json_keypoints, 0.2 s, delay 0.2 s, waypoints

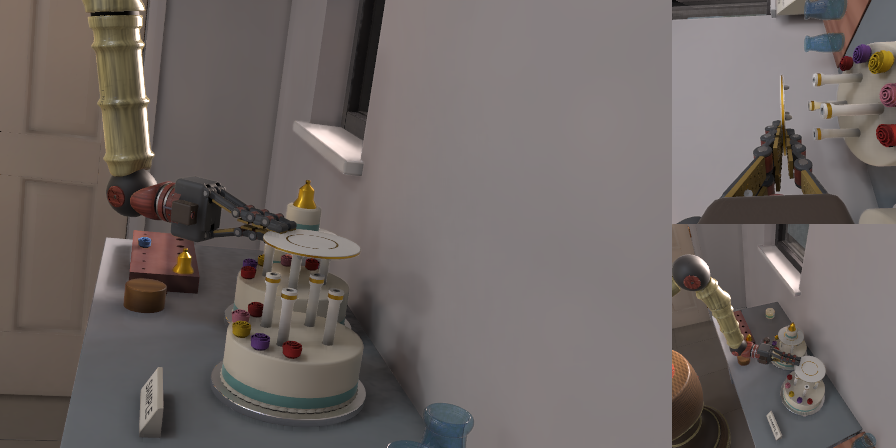R 508 -431 223, 48 -88 0, 0 0 -100, 4. Base. Camera -105 -1398 509, 58 78 -22, 81 -56 15
{"arm": {"points": [449.8, -325.7, 222.2, 507.9, -430.7, 234.6, 507.9, -430.8, 210.7]}, "base": [0.0, 0.0, 0.000]}

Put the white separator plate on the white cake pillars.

{"arm": {"points": [460.9, -324.5, 195.9, 511.1, -433.5, 206.1, 511.0, -433.5, 186.1]}, "base": [-0.1, -0.5, 0.000]}
